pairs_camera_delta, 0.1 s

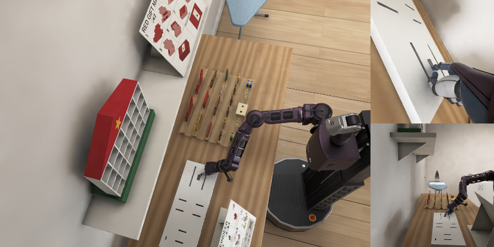R 138 273 1826, -1 25 97, -100 6 -3, 0, tips 28 66 79, 31 97 99, 5 34 54, -9 32 49, -19 31 46. Base. Camera 1794, -8 -42 -90

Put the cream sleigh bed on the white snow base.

position x=+11 y=-41 z=+18 rotation rx=+0.1 ry=+0.4 rz=+0.8 thumb thumb_x=-1 thumb_y=+0 thumb_z=+0 index index_x=-9 index_y=-7 index_z=+4 middle middle_x=+0 middle_y=+0 middle_z=+0 ring ring_x=+0 ring_y=+0 ring_z=+1 little little_x=+1 little_y=+0 little_z=+0 | base forward=+0 left=+0 turn_left=+0.0
